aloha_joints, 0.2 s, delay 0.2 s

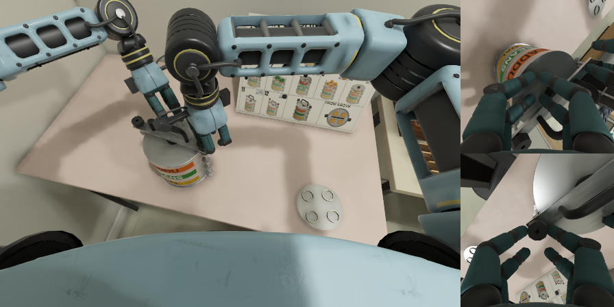R joints 94 10 -88 105 -85 92 -117, 348 48 195, 0 0 -100, 85 53 -1, 24, tips 18 -20 131, 19 21 131, -19 18 131, -19 -19 131. L joints 93 47 -97 93 -57 89 -99, 420 150 175, -41 -32 -85, -68 -51 52, 4, tips 19 10 131, 19 -10 131, -19 -10 131, -19 10 131. Torso joints 675. Base. Head 0 63. Camera 116 1 575, 45 0 -89, 0 -100 0
[1.620, 0.816, -1.695, 1.621, -0.998, 1.555, -1.725, 0.03, 0.019, 0.010, 0.131, 0.019, -0.010, 0.131, -0.019, -0.010, 0.131, -0.019, 0.010, 0.131, 1.641, 0.178, -1.532, 1.832, -1.488, 1.606, -2.044, 0.22, 0.018, -0.020, 0.131, 0.019, 0.021, 0.131, -0.019, 0.018, 0.131, -0.019, -0.019, 0.131, 0.675, 0.000, 0.000, 0.000, 0.000, 1.098]

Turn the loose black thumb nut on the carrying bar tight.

[1.615, 0.817, -1.698, 1.623, -1.001, 1.549, -1.727, 0.09, 0.019, 0.010, 0.132, 0.019, -0.016, 0.133, -0.019, -0.022, 0.135, -0.019, 0.010, 0.131, 1.672, 0.188, -1.553, 1.866, -1.460, 1.581, -1.522, 0.06, 0.018, -0.007, 0.126, 0.019, 0.000, 0.123, -0.019, 0.001, 0.123, -0.019, 0.000, 0.123, 0.675, 0.000, 0.000, 0.000, -0.001, 1.095]
